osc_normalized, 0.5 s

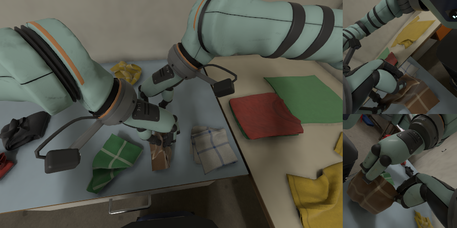R 425 2 302, 0 2 -100, -6 100 2, 0, tips 12 36 103, 17 48 105, 4 50 105. L 347 -1 301, 0 -2 -100, -6 100 -2, 0, tips 14 -37 102, 19 -48 105, 4 -48 104. Base. Head -5 38. Camera 227 -8 567, 57 -7 -82, -8 -100 2

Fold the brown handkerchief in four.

[0.011, -0.180, -0.166, 0.000, 0.000, 0.000, 0.99, 0.000, 0.000, 0.000, 0.000, 0.000, 0.000, 0.000, 0.000, 0.000, 0.004, -0.179, -0.167, 0.000, 0.000, 0.000, 1.00, 0.000, 0.000, 0.000, 0.000, 0.000, 0.000, 0.000, 0.000, 0.000, 0.000, 0.000, 0.000, 0.000, 0.000]
